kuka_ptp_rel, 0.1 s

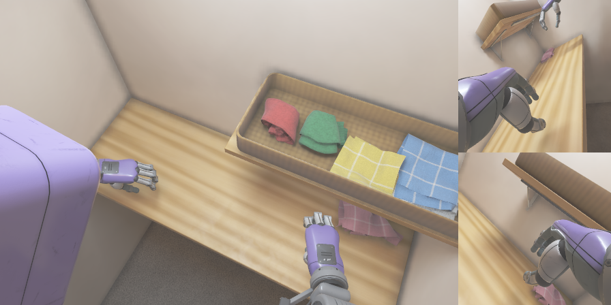R joints 7 21 17 127 47 -66 -20, 430 -247 983, 36 15 -92, 86 33 39, 40, tips 15 19 124, 21 75 125, 4 75 125, -13 75 122. L joints 9 40 -1 108 84 -59 -56, 396 200 901, 18 -29 -94, -50 80 -34, 39, tips 14 -20 125, 21 -74 126, 3 -75 125, -13 -75 122. Torso joints 506. Base. Camera 183 -213 1748, 42 26 -87, 44 -90 -5

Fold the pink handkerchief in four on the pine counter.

R: PTP_REL {A1 -0.63, A2 -0.75, A3 -0.10, A4 -0.88, A5 -1.27, A6 1.39, A7 -0.07}
R: GRIP(41.4)
L: GRIP(39.5)
